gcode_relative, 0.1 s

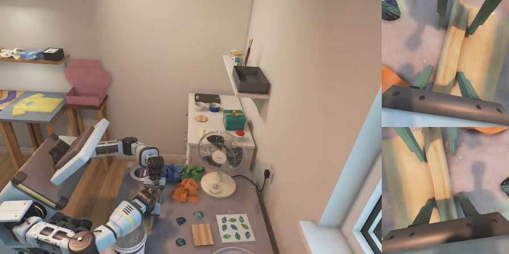R 614 -52 20, 0 35 -94, 100 -1 0, 60. L 617 63 19, 0 -35 -94, -100 1 0, 60. Base. Camera 786 -988 1129, 0 86 -52, 100 3 6

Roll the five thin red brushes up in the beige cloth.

T2 G91 G1 X0.5 Y0.1 Z-1.0
